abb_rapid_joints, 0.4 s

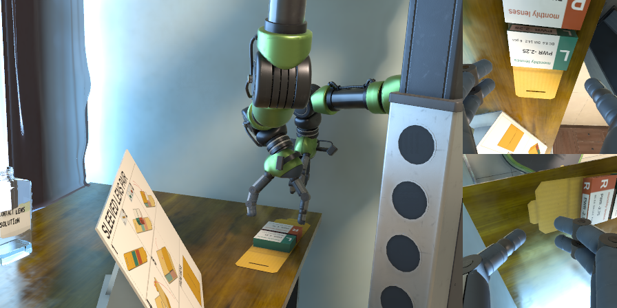R joints -4 -10 91 -17 -74 -110, 374 -185 832, -17 33 -93, -42 82 37, 31, tips 0 -24 146, 12 24 147, -12 24 147. L joints -40 3 73 32 -105 74, 276 5 830, -14 26 -95, -89 -46 0, 101, tips 0 60 145, 12 -59 147, -12 -58 147. Torso joints 795. Base. Camera -575 942 1272, 71 -66 -23, -67 -74 4
T_ROB_R: MoveAbsJ [-3.7,-10.2,90.6,-17.2,-73.6,-109.5], vmax, fine, tool0;
T_ROB_R: g_MoveTo 31.1;
T_ROB_R: Set_thumb [0.0,-24.3,145.5];
T_ROB_R: Set_index [11.5,23.9,146.6];
T_ROB_R: Set_middle [-11.5,23.9,146.9];
T_ROB_L: MoveAbsJ [-40.0,2.6,73.1,31.6,-105.4,73.9], vmax, fine, tool0;
T_ROB_L: g_MoveTo 101.5;
T_ROB_L: Set_thumb [0.0,59.8,145.2];
T_ROB_L: Set_index [11.5,-59.0,146.5];
T_ROB_L: Set_middle [-11.5,-58.4,146.9];
Set_torso [794.9];
Set_base [0.0,0.0,0.0];

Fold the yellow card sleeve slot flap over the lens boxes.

T_ROB_R: MoveAbsJ [-11.7,-12.4,92.4,-18.0,-75.6,-101.6], vmax, fine, tool0;
T_ROB_R: Set_thumb [0.0,-23.9,145.2];
T_ROB_R: Set_index [11.5,23.9,146.2];
T_ROB_R: Set_middle [-11.5,24.0,146.2];
T_ROB_L: MoveAbsJ [-37.9,-1.8,78.4,28.5,-109.0,57.9], vmax, fine, tool0;
T_ROB_L: g_MoveTo 76.9;
T_ROB_L: Set_thumb [0.0,46.8,145.2];
T_ROB_L: Set_index [11.5,-47.0,146.5];
T_ROB_L: Set_middle [-11.5,-47.4,146.9];
